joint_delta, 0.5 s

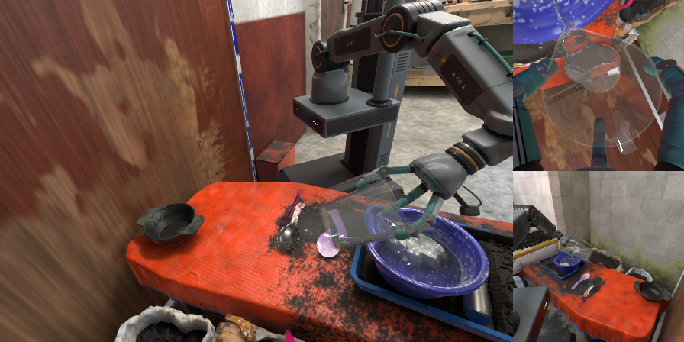R joints -88 70 54 -80 91 64, 280 620 658, 77 -17 -62, 63 39 67, 112, tips 0 -61 147, 57 33 147, -55 34 148. Torso joints 296. Camera 593 921 1024, -16 -83 -54, -96 26 -12

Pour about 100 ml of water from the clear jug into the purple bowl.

R540434559632392494485t502520500i458480496m537487496
